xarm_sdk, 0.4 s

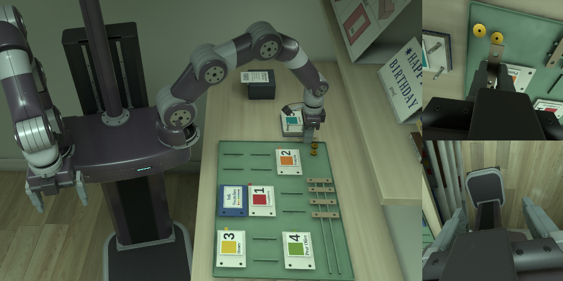R 326 -123 309, 0 0 -100, 0 -100 0, 94. L 10 640 88, 1 -1 -100, 98 -22 1, 19. Base. Camera 1040 132 1122, -72 12 -69, 18 98 -3
right.set_servo_cartesian([326.1, -122.8, 308.7, 180.0, 0.1, 0.0])
right.set_gripper_position(850)
left.set_servo_cartesian([10.4, 639.8, 87.8, 179.4, 0.3, 77.5])
left.set_gripper_position(174)
base.move(0.0, 0.0, 0.0)

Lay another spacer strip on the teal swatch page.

right.set_servo_cartesian([326.0, -122.9, 308.7, 179.9, 0.1, 0.0])
left.set_servo_cartesian([-44.7, 647.1, 87.3, 180.1, 0.6, 77.4])
left.set_gripper_position(149)
base.move(-0.3, 0.0, 0.0)
